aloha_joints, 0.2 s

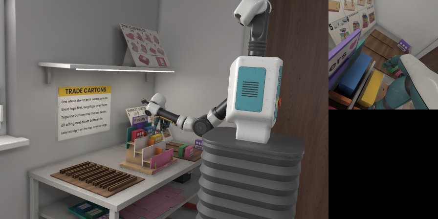R joints 36 7 68 -32 -94 88, 559 -400 188, 16 -2 -99, -7 -100 1, 92, tips 15 -6 124, 24 100 125, 7 100 126, -10 40 66, -22 40 59. Torso joints 451. Base. Camera -170 1167 575, 40 -90 -15, -91 -42 6
[0.636, 0.123, 1.180, -0.560, -1.648, 1.541, 0.96, 0.015, -0.006, 0.124, 0.024, 0.100, 0.125, 0.007, 0.100, 0.126, -0.010, 0.040, 0.066, -0.022, 0.040, 0.059, 0.451, 0.000, 0.000, 0.000]

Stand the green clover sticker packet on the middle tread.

[0.613, 0.164, 1.276, -0.526, -1.712, 1.489, 0.95, 0.015, -0.006, 0.124, 0.024, 0.099, 0.126, 0.007, 0.101, 0.126, -0.010, 0.040, 0.066, -0.021, 0.040, 0.059, 0.451, 0.000, 0.000, 0.000]
